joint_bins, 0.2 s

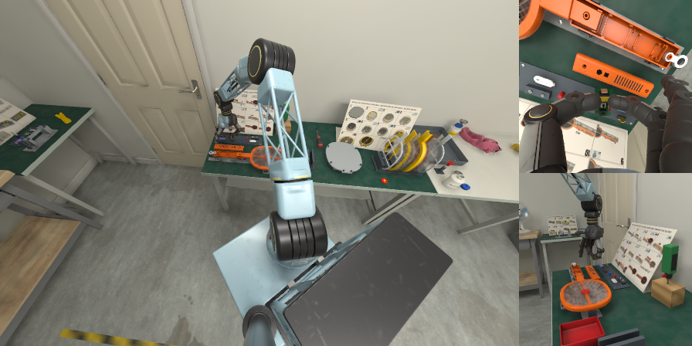R joints 27 55 24 83 -26 49 -64, 816 -149 109, -1 2 -100, 34 94 1, 9, tips 0 -19 158, 30 95 176, 0 13 160, -30 95 176. Torso joints 571. Camera 0 164 912, 48 -32 -82, -55 -83 0

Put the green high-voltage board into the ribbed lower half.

118 120 114 140 139 116 178 0 128 128 128 128 128 128 128 128 128 128 128 128 128
